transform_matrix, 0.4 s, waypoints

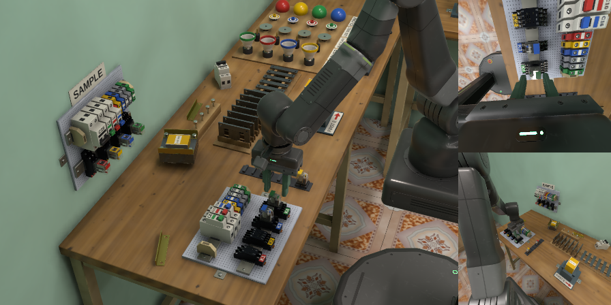R 396 306 92, 0 0 -100, 100 0 0, 34. Base. Camera 48 1303 1058, 33 -70 -63, -92 -40 -3
matrix: 0.001 1.000 0.004 0.396 1.000 -0.001 -0.002 0.306 -0.002 0.004 -1.000 0.092; gripper: 0.034
base: 0.000 0.000 0.000

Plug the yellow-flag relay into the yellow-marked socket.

matrix: 0.009 1.000 -0.001 0.376 1.000 -0.009 0.004 0.215 0.004 -0.001 -1.000 0.128; gripper: 0.038
